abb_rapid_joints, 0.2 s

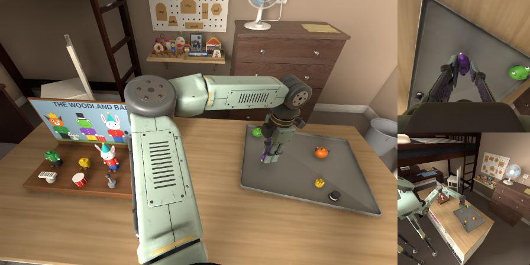R joints -28 107 95 100 74 82 3, 701 -197 851, 0 0 -100, 96 29 0, 24. Torso joints 615. Base. Head 5 42. Camera 239 7 1351, 74 6 -67, 9 -100 0
MoveAbsJ [-27.6,106.9,95.0,99.8,74.2,82.3,2.9], vmax, fine, tool0;
g_MoveTo 24.0;
Set_torso [614.6];
Set_base [0.0,0.0,0.0];
Set_head [4.9,42.0];

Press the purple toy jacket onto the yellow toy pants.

MoveAbsJ [-27.7,107.9,93.8,99.2,72.9,83.6,3.4], vmax, fine, tool0;
g_MoveTo 14.2;
Set_base [0.0,-0.1,0.0];
Set_head [5.0,42.0];
